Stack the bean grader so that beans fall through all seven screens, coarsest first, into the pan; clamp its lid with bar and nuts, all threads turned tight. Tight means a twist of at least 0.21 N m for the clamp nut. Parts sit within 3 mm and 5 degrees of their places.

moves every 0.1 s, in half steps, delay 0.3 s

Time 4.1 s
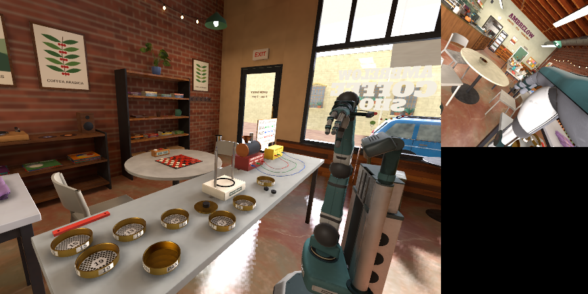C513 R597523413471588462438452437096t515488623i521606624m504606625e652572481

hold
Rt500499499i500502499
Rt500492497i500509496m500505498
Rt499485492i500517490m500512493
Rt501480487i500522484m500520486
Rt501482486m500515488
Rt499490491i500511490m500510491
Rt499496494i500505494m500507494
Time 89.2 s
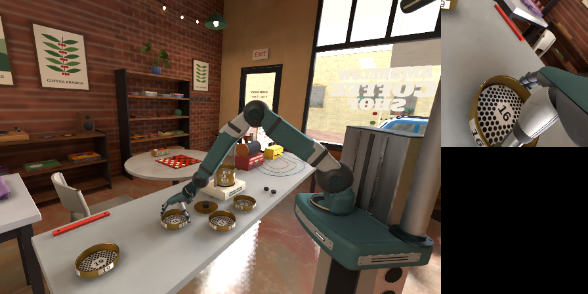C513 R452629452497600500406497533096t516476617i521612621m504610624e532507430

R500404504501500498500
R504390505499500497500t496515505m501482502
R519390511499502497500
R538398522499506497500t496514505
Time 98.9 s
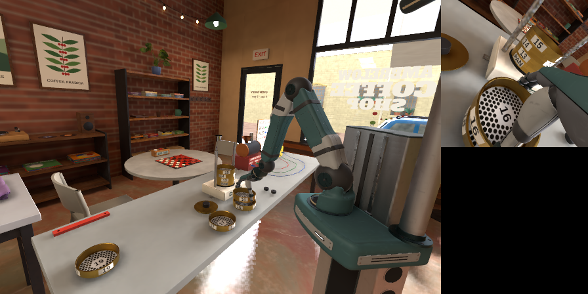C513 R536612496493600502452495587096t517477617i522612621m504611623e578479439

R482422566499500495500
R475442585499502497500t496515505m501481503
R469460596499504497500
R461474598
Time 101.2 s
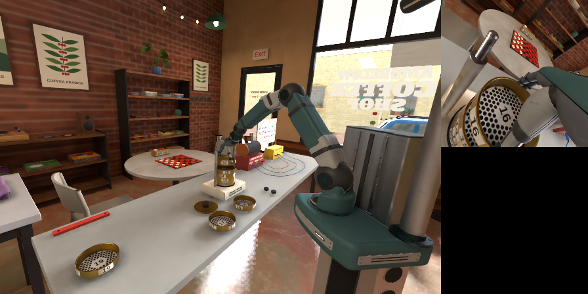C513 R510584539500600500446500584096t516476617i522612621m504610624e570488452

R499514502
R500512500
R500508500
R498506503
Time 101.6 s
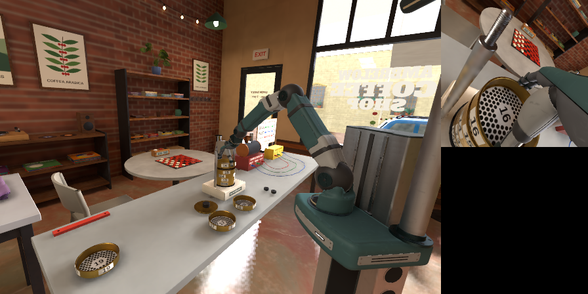C513 R510588539500600500446500584096t516476617i522612621m504610624e569489453

R498504503502500501500
R500506500503500502500
R501504498507500504500
R502504497507500504500i498471506
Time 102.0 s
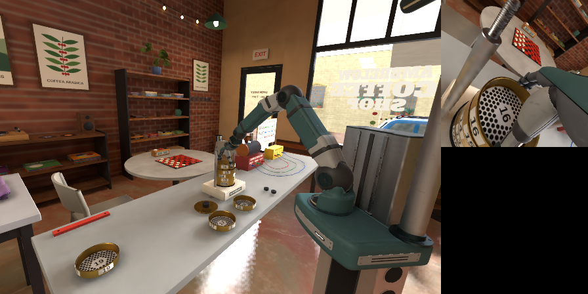C513 R510590540500600500446500584096t516476617i522612621m504610624e569490454

R502506497505500503500
R502506497505500503500
hold
hold
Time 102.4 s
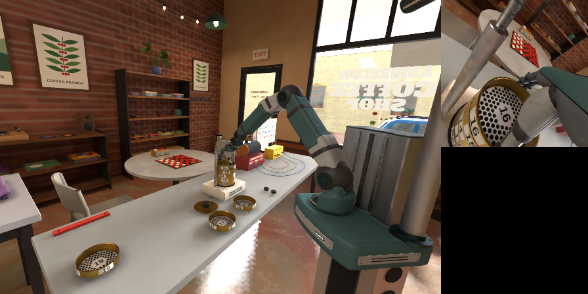C513 R510591539498600504446496584096t516476617i522612621m504610624e569490454

hold
Rt501511505i498478506m501484503
Rt498503501i499493502m500495501
Rt497499499i500501499m500501499
Rt502498499i500503498m500503498
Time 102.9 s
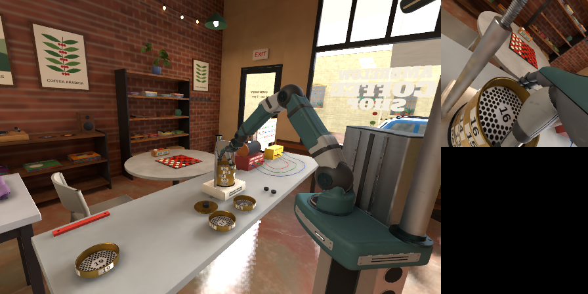C513 R510591539497600505446494584096t517475617i522612621m504610625e569490454

Rt501495496i500504497m500504497
Rt500489489i500516487m500517485
Rt500489486i499516486
Rt497494492i499512490m500510491
Rt498499498i500504497m500505496
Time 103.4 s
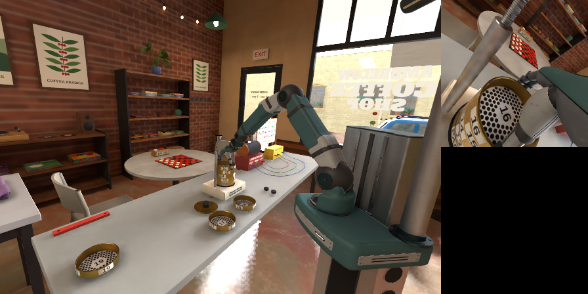C513 R510591539497600505446494584096t518471614i522616618m504615622e569490454

hold
R501494498t500500501i500499501
R505470496495500497500
R516448489491502495500
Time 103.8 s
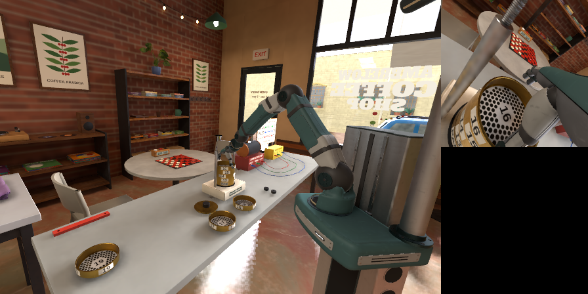C513 R510592539496600505446494584096t515463605i521631606m504629609e569490454

R540448468491504495500
R566466444495504497500
R573482427497504498500
R566492416498502499500
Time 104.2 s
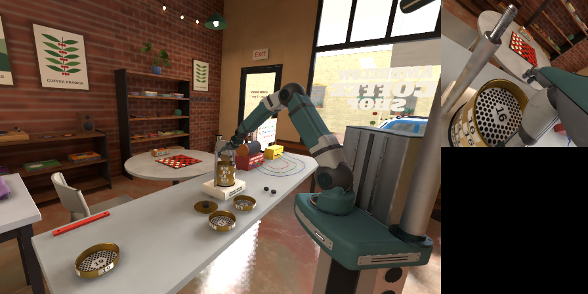C513 R512585537499600502447498585096t515463606i521630607m504630609e573485449

R534498406500496500500
R507502397500488500500
R483512395500484500500
R470524397498480499500
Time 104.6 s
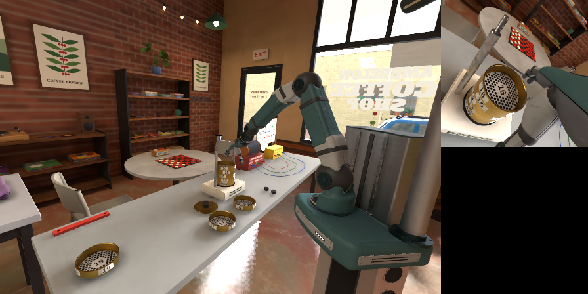C513 R524581524499600501449499586096t515463606i521630607m504630608e580478439

R467534399498480499500
R466540401500480500500
R466546401499478502500
R466550401500478500500
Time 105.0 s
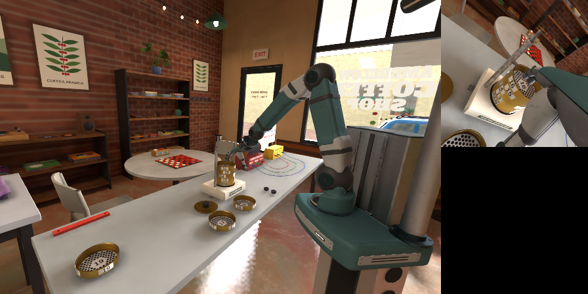C513 R523583503499600502440498580096t515463606i521630607m504630608e584474428

R466550401499476502500
R466550401499476502500
R466548401499476502500
R465550402499474502500
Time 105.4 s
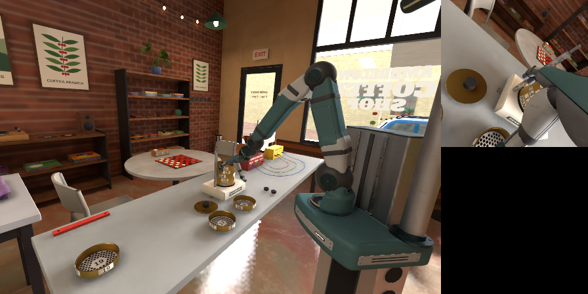C513 R517592484499600502429498570096t515463606i521630607m504630608e582474425

R465556405499474502500
R470560413499476502500
R478562438499484502500
R488558465499492502500
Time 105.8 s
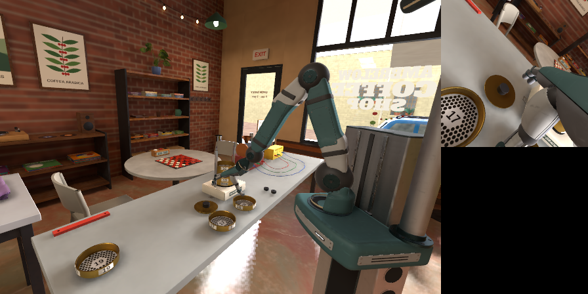C513 R510604463498600502416497555096t515463606i521630607m504630608e572476425

R493538484
hold
hold
hold
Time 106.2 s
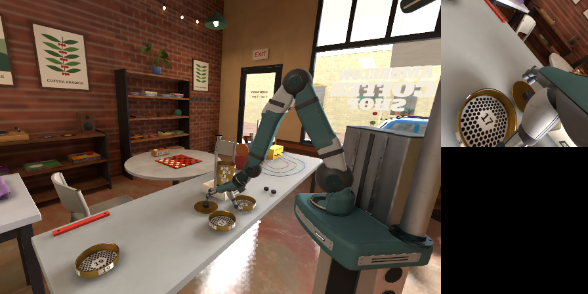C513 R507615453497600502412497547096t515463606i521630607m504630608e563481427

hold
hold
R500500500
hold
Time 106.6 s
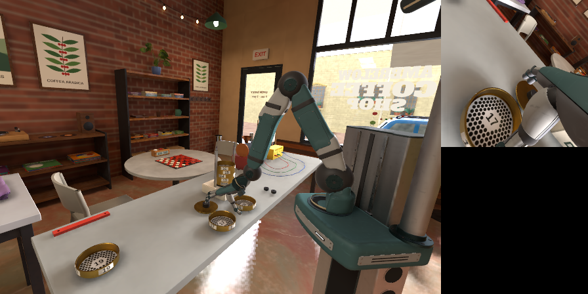C513 R507617452497600502411497546096t515463606i521630607m504630608e561482428

hold
R500528500
R502556501
R502570501
R502560501
R503534499
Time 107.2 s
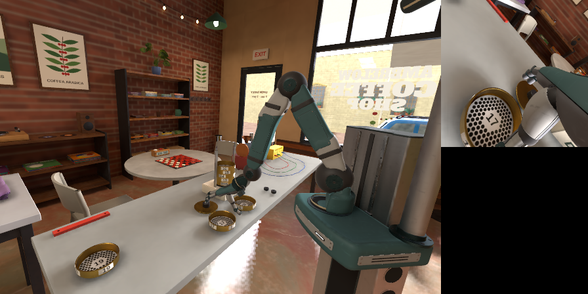C513 R507618452497600502411496546096t515463606i521630607m504630608e559483429

R500512500
hold
hold
Rt500505505i500494505m500494505
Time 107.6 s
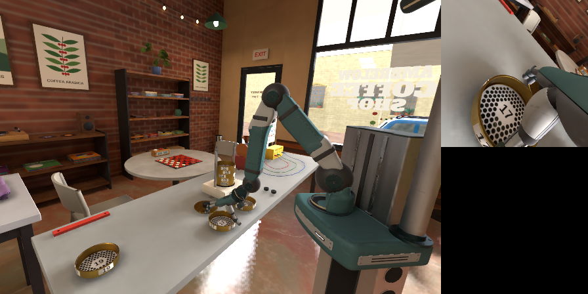C513 R507630452497600502411497546096t515463606i521630607m504630608e549491434

hold
hold
Rt500503503i500495504m500495504
Rt500499498i500495504m500495504
